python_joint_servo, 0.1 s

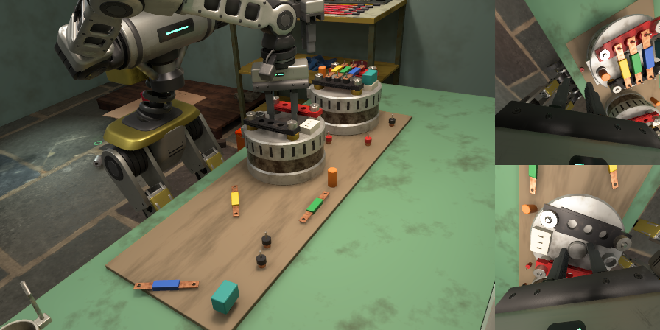R joints 122 13 -122 94 -58 67 123, 433 -34 964, 0 1 -100, -84 -54 -1, 36. L joints 110 67 -87 125 -71 102 -69, 330 251 1032, 0 -1 -100, 77 -64 1, 29. Torso joints 369. Base. Camera 890 -688 1338, -56 64 -52, 79 61 -10
right.servo_j([2.137, 0.232, -2.127, 1.641, -1.006, 1.178, 2.143])
right.gripper.move(0.036)
left.servo_j([1.923, 1.163, -1.519, 2.188, -1.234, 1.786, -1.201])
left.gripper.move(0.029)
torso.move(0.369)
base.move(0.000, 0.000, 0.000)

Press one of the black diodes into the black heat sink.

right.servo_j([2.134, 0.226, -2.127, 1.632, -1.004, 1.184, 2.139])
right.gripper.move(0.027)
left.servo_j([1.922, 1.163, -1.519, 2.187, -1.234, 1.785, -1.202])
left.gripper.move(0.030)
